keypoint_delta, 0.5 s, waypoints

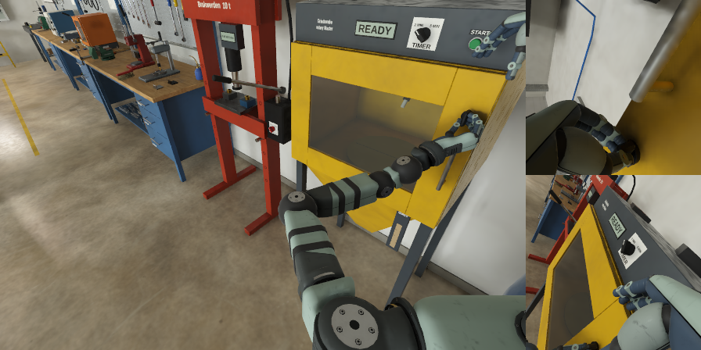R 449 183 562, -19 97 15, -6 -16 98, 81, tips 13 -10 103, 18 89 104, 3 90 105, -11 90 102. L 491 349 623, 47 -37 80, -81 19 56, 5, tips 11 -29 105, 17 -45 104, 4 -48 105, -11 -48 103. Camera 1648, -4 61 79, 100 7 0

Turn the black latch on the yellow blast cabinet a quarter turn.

R501500500499499499501500500 L470502472504499497496501502t508465480i500512495m500509495r501509496
